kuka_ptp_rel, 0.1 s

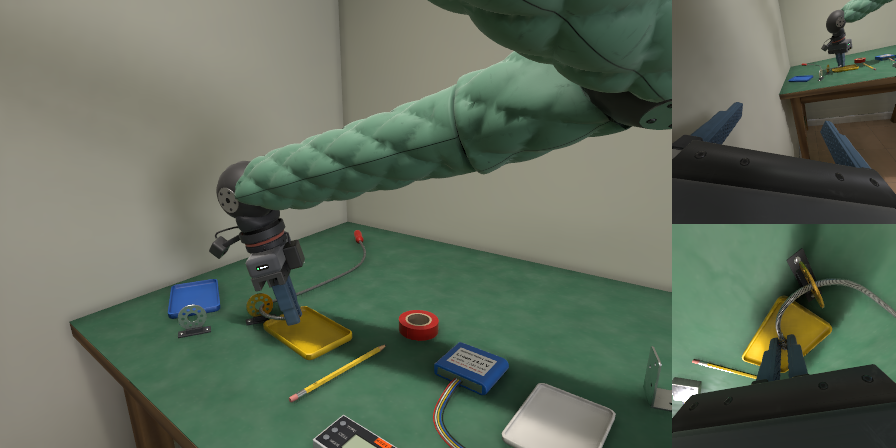R joints 34 68 -63 114 55 -87 -29, 565 -473 835, -7 -24 -97, 97 -26 0, 11. L joints -28 56 -29 132 50 11 131, 408 173 909, 69 -72 -7, -68 -60 -43, 110. Torso joints 824. Camera -65 -431 1171, 94 -18 -29, -20 -98 -5

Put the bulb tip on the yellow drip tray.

R: PTP_REL {A1 -0.05, A2 0.81, A3 -0.31, A4 0.42, A5 -0.37, A6 1.36, A7 -3.75}
R: GRIP(0.0)
